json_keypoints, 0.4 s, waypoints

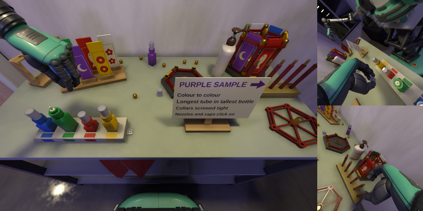R 539 -526 1049, -1 1 -100, 87 49 0, 38, tips 15 20 124, 23 73 125, 6 73 125, -10 40 66, -21 39 60. L 429 247 984, 1 -1 -100, 23 97 0, 8, tips 16 -34 124, 24 -58 125, 7 -57 126, -10 -43 56, -22 -41 51. Base. Head 0 40. Camera 169 0 1221, 62 0 -79, 0 -100 0
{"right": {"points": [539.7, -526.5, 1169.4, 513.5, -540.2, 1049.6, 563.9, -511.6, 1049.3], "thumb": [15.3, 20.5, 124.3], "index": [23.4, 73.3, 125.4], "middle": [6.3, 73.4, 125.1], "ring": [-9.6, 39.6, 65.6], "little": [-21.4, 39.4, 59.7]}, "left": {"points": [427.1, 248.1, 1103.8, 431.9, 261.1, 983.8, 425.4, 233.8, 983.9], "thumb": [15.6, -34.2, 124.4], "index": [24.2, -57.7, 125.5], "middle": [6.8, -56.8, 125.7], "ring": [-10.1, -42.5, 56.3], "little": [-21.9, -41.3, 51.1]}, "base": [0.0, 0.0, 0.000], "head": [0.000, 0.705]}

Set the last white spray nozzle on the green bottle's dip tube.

{"right": {"points": [538.6, -525.4, 1170.1, 512.9, -540.4, 1050.3, 563.6, -511.6, 1050.0], "thumb": [15.3, 20.1, 123.9], "index": [23.5, 73.6, 125.1], "middle": [6.1, 73.0, 125.0], "ring": [-9.7, 39.5, 65.7], "little": [-21.1, 39.5, 59.0]}, "left": {"points": [383.7, 290.9, 1101.9, 388.7, 299.4, 981.9, 379.3, 281.8, 981.9], "thumb": [15.7, -42.1, 122.3], "index": [23.5, -54.3, 124.4], "middle": [6.4, -52.0, 123.8], "ring": [-10.6, -42.1, 56.9], "little": [-21.5, -41.3, 51.0]}, "base": [0.0, -0.6, 0.000]}
